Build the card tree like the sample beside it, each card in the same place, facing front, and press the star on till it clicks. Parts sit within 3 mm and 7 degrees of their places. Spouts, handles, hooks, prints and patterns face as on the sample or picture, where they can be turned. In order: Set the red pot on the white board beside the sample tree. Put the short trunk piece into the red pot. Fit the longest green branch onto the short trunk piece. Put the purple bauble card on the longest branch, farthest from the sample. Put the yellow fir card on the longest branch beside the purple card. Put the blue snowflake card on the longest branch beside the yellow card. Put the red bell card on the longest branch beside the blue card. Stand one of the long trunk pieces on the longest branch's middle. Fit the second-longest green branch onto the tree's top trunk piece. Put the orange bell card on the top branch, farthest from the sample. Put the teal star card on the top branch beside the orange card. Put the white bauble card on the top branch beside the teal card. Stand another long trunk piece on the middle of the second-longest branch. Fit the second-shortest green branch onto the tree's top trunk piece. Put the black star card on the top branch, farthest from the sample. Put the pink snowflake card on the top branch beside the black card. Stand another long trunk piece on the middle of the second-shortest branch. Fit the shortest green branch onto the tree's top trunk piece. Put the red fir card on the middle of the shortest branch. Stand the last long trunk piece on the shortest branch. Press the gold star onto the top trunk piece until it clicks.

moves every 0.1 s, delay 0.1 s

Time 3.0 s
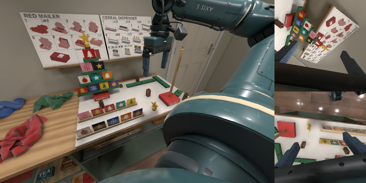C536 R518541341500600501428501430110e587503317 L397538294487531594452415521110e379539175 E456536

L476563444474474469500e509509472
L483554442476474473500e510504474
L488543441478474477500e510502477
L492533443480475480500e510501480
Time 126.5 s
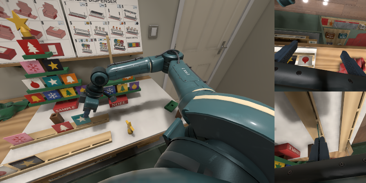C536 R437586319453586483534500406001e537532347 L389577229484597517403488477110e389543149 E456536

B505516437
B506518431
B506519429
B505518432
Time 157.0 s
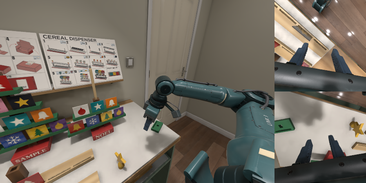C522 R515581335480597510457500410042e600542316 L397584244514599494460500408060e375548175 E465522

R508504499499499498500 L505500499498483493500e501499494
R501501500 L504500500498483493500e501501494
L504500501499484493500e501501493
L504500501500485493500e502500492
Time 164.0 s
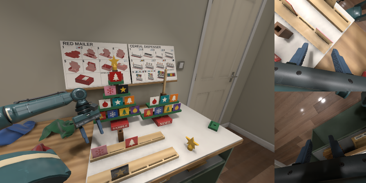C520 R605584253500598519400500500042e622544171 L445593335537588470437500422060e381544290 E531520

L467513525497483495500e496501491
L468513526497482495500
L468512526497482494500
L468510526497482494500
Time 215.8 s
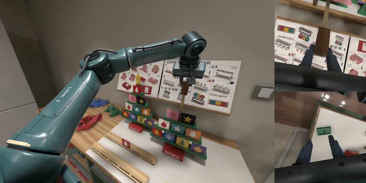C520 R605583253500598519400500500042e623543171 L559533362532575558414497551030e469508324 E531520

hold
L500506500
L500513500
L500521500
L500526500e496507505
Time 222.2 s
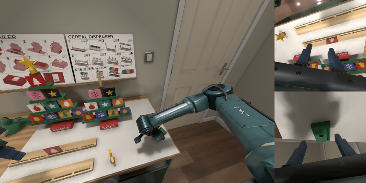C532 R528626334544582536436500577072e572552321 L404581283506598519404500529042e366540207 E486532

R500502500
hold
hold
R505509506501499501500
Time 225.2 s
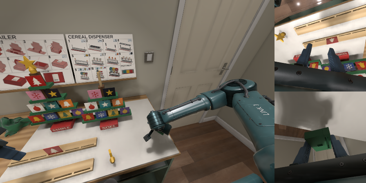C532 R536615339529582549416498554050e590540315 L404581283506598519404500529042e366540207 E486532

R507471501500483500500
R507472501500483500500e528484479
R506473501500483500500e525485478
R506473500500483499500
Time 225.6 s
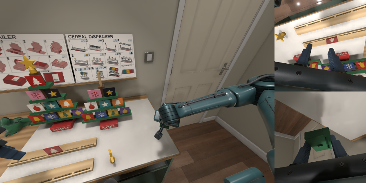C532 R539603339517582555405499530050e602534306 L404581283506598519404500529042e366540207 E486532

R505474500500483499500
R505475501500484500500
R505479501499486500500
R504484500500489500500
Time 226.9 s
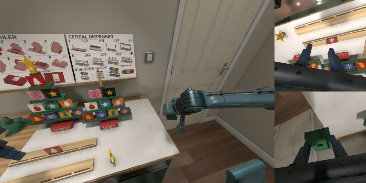C532 R542590339499582557400500498050e615533292 L404581283506598519404500529042e366540207 E486532

B495489532
B493485542
B492481551
B492478560
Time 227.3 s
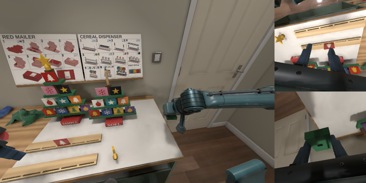C532 R542589339499582557400500498050e615533292 L404581283506598519404500529042e366540207 E486532

B491476567
B491475573
B490473577
B490472579
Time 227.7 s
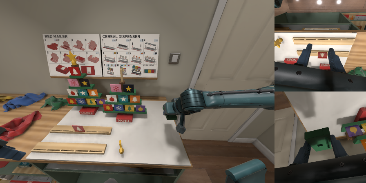C532 R542589339499582557400500498050e616533289 L404581283506598519404500529042e364540211 E486532

B489471580
B490472580
B490472578
B490474574
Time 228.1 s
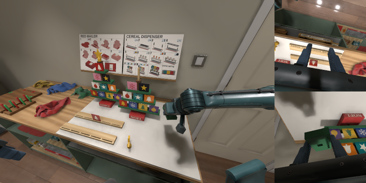C532 R542589339499582557400500498050e615533293 L404581283506598519404500529042e366540207 E486532

B491476569
B492478563
B492480555
B493484546
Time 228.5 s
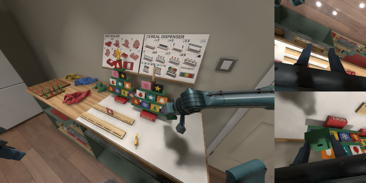C532 R542590339499582557400500498050e615533292 L404581283506598519404500529042e366540207 E486532

B495487537
B497491526
B498495514
hold
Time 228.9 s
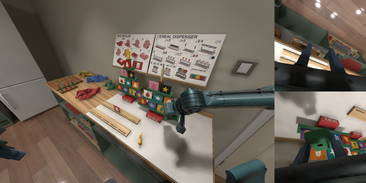C532 R542590339499582557400500498050e615533292 L404581283506598519404500529042e366540207 E486532

hold
hold
hold
hold
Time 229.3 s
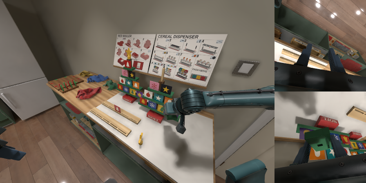C532 R542590339499582557400500498050e615533292 L404581283506598519404500529042e366540207 E486532

R497489505500495500500
R493477510500489500500
R491469514500486500500
R490466516500484501500
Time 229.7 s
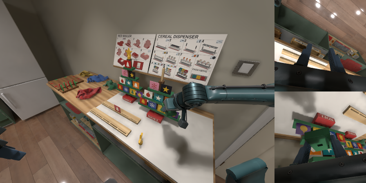C532 R540582342492582557401500485050e616531291 L404581283506598519404500529042e366540207 E486532

R490464517500483501500
R490463517500483500500
R490464517500482500500
R491464516500482500500e496487501
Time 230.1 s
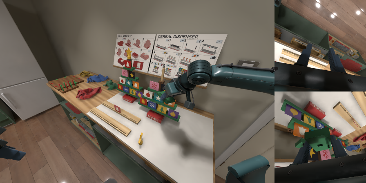C532 R535566349477582552408500461050e616528290 L404581283506598519404500529042e366540207 E486532

R492464516501483501500
R492464516501483501500
R492465516500483500500
R492465516500483500500
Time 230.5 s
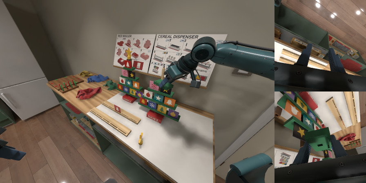C532 R532551356465582545421500439050e613523292 L404581283506598519404500529042e366540207 E486532

R493464516500483500500
R494465516501483500500
R495469514501485500500
R496476511500488500500
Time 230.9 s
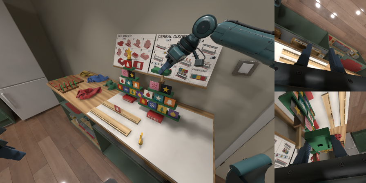C532 R529536362455582536438500422050e607519297 L404581283506598519404500529042e366540207 E486532

R498486506500493500500e492492504
hold
R500499500
R500500500
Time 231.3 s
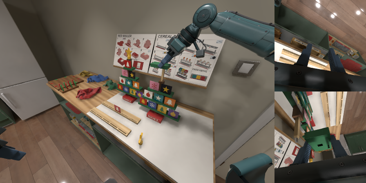C532 R529532364453582533443500418050e605517299 L404581283506598519404500529042e366540207 E486532

R501500502
R508501512
R515501523
R518501528501500501500
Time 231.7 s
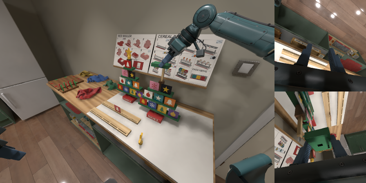C532 R532532369453582533443500418050e604517300 L404581283506598519404500529042e366540207 E486532

R516500526
R512501520
R508503513
R505505507
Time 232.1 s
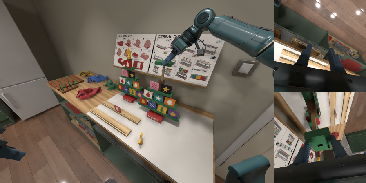C532 R537533378452581533443500418050e601518302 L404581283506598519404500529042e366540207 E486532

R502507503
R501509500
R500509500
R500506500
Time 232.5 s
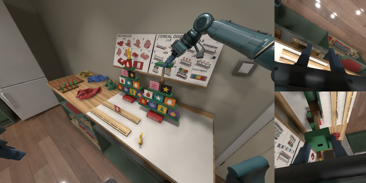C532 R538536379452581534443500418050e602520302 L404581283506598519404500529042e366540207 E486532

hold
hold
hold
R500506500
R500514500
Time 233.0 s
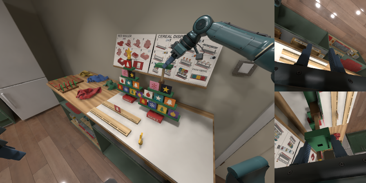C532 R538537379452581534443500418050e603521302 L404581283506598519404500529042e366540207 E486532

R500524500e506506497
R500531500
R500535500
R500536500
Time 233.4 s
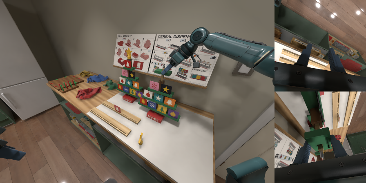C532 R537550379452581533443500418050e606525301 L404581283506598519404500529042e366540207 E486532

R500529500
R500518499
R500508499
hold
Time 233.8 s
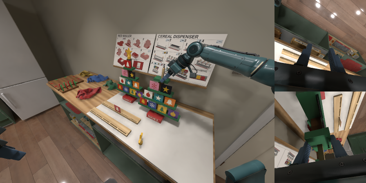C532 R537558379452581533443500418050e607528301 L404581283506598519404500529042e366540207 E486532

hold
R500500501500500499513
hold
R500500500
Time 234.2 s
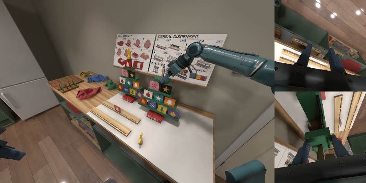C532 R537559379453582534443501418062e607528301 L404581283506598519404500529042e366540207 E486532

hold
R504493497
R511481493
R515472487500500501462e509492488
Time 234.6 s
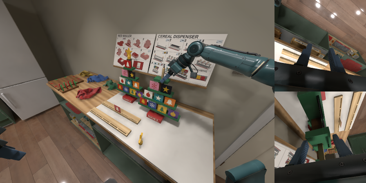C532 R539555377453582534443501418063e608528299 L404581283506598519404500529042e366540207 E486532

R514471482500500500500
R507477473
R496488464499500499500
R484501461
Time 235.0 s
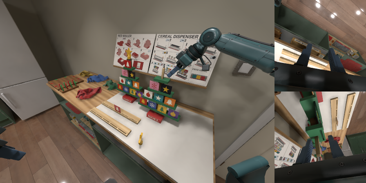C532 R542546366453582534443501418031e613526293 L404581283506598519404500529042e366540207 E486532

R473511465499500499500
R464520475499500499500
R457527487499499499500e487493514
R453531497498499499500
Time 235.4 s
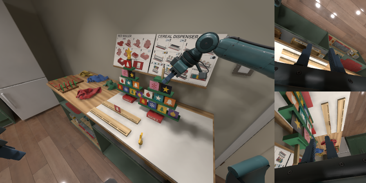C532 R528554355454583533443501418025e612526294 L404581283506598519404500529042e366540207 E486532

R453531504
R455533509499500499500
R456532513
R456532516500500499500
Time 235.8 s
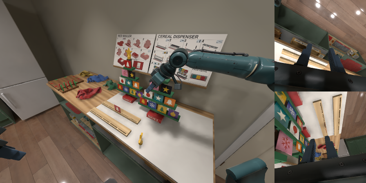C532 R509567358456584531443500418025e599524306 L404581283506598519404500529042e366540207 E486532

R457533518e459501527
R458533520499500500500
R460533522
R461534523500500499500
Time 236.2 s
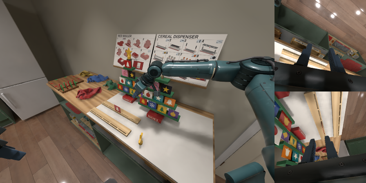C532 R492580365456585530443499418025e586525315 L404581283506598519404500529042e366540207 E486532

R461535524
R462535524500500499500
R464536524499500499500
R466537524e451525507
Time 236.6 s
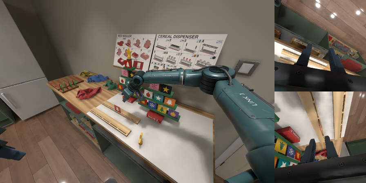C532 R474596376458586529443500418025e561536323 L404581283506598519404500529042e366540207 E486532

R468540524500500499500
R475537520
R484531513
R493520507500500500500
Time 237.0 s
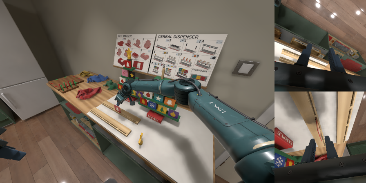C532 R463612383459587528444500417025e544548323 L404581283506598519404500529042e366540207 E486532

R498509503
hold
hold
hold
R500511503502500500500
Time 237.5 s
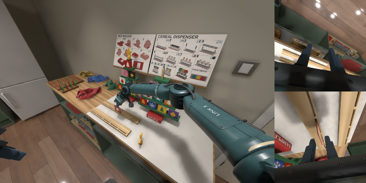C532 R462614384458587528444500417025e542550323 L404581283506598519404500529042e366540207 E486532

R499521505502499500500
R498524503501499500500
R499517502
R500509500
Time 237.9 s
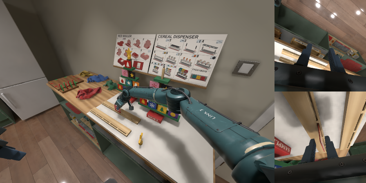C532 R461622385458586529445501417025e539556321 L404581283506598519404500529042e366540207 E486532

hold
hold
R500500500500500500476
hold
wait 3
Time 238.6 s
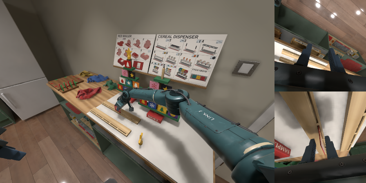C532 R461623386458586529445501417022e539557321 L404581283506598519404500529042e366540207 E486532

hold
hold
hold
hold
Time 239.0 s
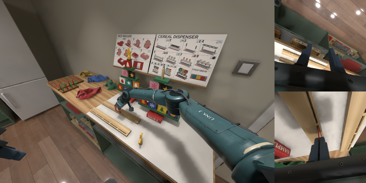C532 R461623385458586529445501417001e539557321 L404581283506598519404500529042e366540207 E486532

hold
R500490500
R501480500
R505470498e514477505
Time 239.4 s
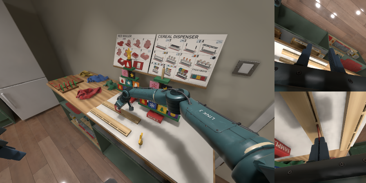C532 R461620385458586529445501417001e539556321 L404581283506598519404500529042e366540207 E486532

R510464495e522470505
R516458492
R520455489
R524454489
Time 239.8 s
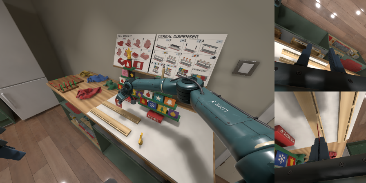C532 R468602382458586529444501417001e552541324 L404581283506598519404500529042e366540207 E486532

R526455489
R528455489e534472494
R529456489e533474492
R531457490499500500500e532477490
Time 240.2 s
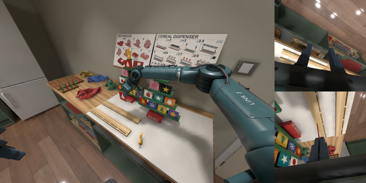C532 R480583377458586530444502417001e566530322 L404581283506598519404500529042e366540207 E486532

R532458491
R533459492
R533460492
R534459493
